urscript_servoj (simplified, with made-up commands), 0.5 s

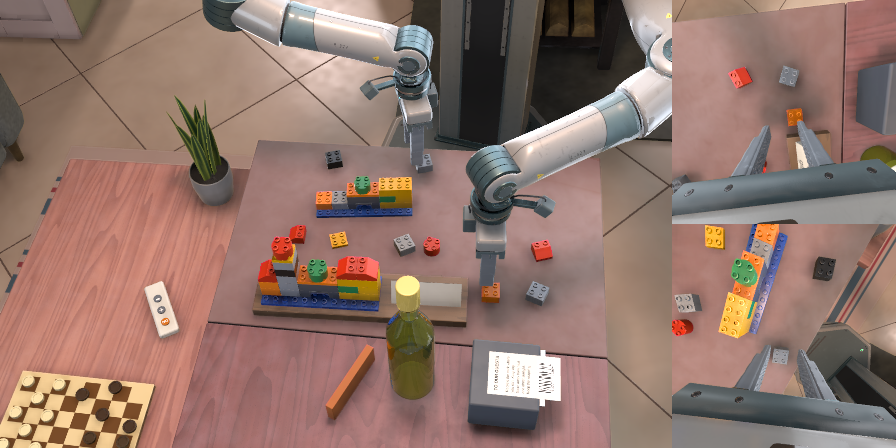R joints 91 20 -104 119 84 -78 -20, 465 -14 58, 0 -1 -100, -87 -49 1, 50. L joints 88 29 -98 78 90 -82 -26, 703 195 61, -1 0 -100, 97 25 -1, 50. Torso joints 640. Base. Camera 1542 348 1323, -54 -28 -80, -35 93 -10
right: servoj([1.5815, 0.3410, -1.8133, 2.0705, 1.4625, -1.3527, -0.3457])
right: rq_move(156)
left: servoj([1.5305, 0.5011, -1.7026, 1.3658, 1.5670, -1.4272, -0.4487])
left: rq_move(156)
set_torso([0.640])
set_base([0.000, 0.000, 0.0000])

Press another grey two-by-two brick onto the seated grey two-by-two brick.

right: servoj([1.5615, 0.2976, -1.8144, 2.0535, 1.4432, -1.3480, -0.3149])
left: servoj([1.5103, 0.4868, -1.7001, 1.2745, 1.5546, -1.4131, -0.5244])
set_base([0.000, 0.000, -0.0002])
